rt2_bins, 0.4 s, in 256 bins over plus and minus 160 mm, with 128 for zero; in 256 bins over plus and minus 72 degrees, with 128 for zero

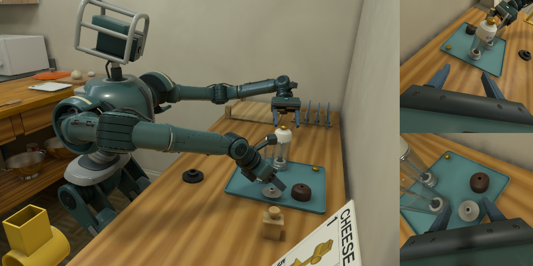R 610 -43 58, 46 54 -71, 76 -65 0, 72. L 599 297 120, 24 -78 -58, -95 -30 1, 73. Base. Camera 702 -816 528, -36 85 -39, 92 39 0

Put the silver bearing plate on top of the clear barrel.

0 128 128 125 128 128 128 171 128 128 128 128 128 128 86 128 128 128
